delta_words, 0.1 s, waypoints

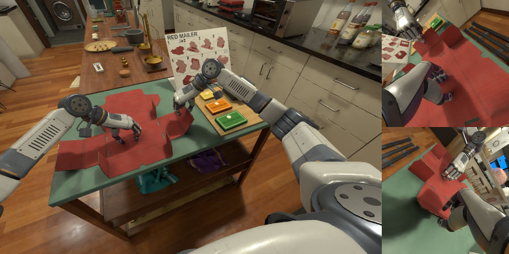R -38 444 514, -13 98 14, -94 -8 -32, 14, tips 15 22 125, 16 59 126, 6 43 74, -10 41 66, -21 39 60. L -251 490 400, 0 100 0, -91 0 -41, 36, tips 15 -21 124, 20 -72 125, 4 -72 125, -12 -74 122, -28 -75 109. Base. Camera 1288, 0 72 69, 100 0 0

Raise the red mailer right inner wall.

R left 16 up 2 near 5 tipaway 1 tipright 3 close 5t500501500i501493500m501500500r500500500l501500500 L left 1 down 10 tipaway 0 open 1t499499500i501499501m500499500r500500500l500500500 B500500500
